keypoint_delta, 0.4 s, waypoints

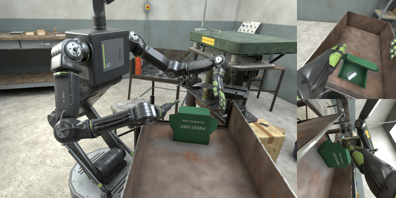R 126 455 752, 72 69 12, 8 -26 96, 28, tips 56 104 74, 26 140 101, 4 153 102, -18 144 98, -40 123 85. L 312 415 936, -64 76 -11, -44 -25 86, 30, tips 55 -104 75, 26 -143 97, 5 -153 102, -17 -145 98, -40 -123 85. Base. Camera 1253, 1 41 91, 100 -2 0

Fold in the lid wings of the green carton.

R493515522530464501515482494t501500500i501504495m500500500r500500500l500500500 L522522507471458453476463468i500500500m500500500r500500500l500500500 B500500500
